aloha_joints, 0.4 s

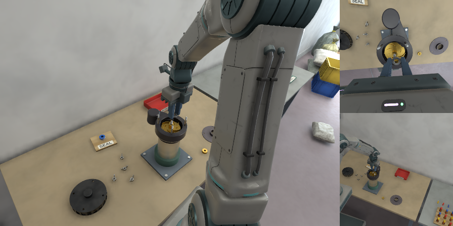R joints 46 15 9 119 -3 46 -30, 386 -254 1048, 0 0 -100, -9 -100 0, 24. Torso joints 579. Base. Camera 65 210 1529, 45 -61 -65, -75 -66 10
[0.795, 0.262, 0.149, 2.079, -0.050, 0.803, -0.530, 0.22, 0.579, 0.000, 0.000, 0.000]

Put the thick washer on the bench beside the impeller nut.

[0.921, 0.315, 0.092, 1.929, -0.033, 0.899, -0.727, 0.00, 0.579, 0.000, 0.000, 0.000]
